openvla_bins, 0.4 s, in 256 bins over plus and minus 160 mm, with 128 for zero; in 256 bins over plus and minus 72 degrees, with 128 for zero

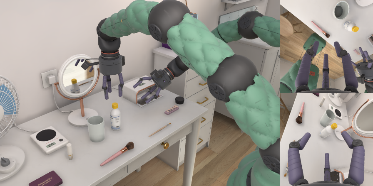R 5 13 1262, -78 62 -5, -59 -76 -27, 90. L -105 0 1059, 0 88 48, -39 -44 81, 48. Camera 787, 0 -87 -48

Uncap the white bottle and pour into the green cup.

97 167 150 110 133 152 225 141 130 192 128 184 159 120
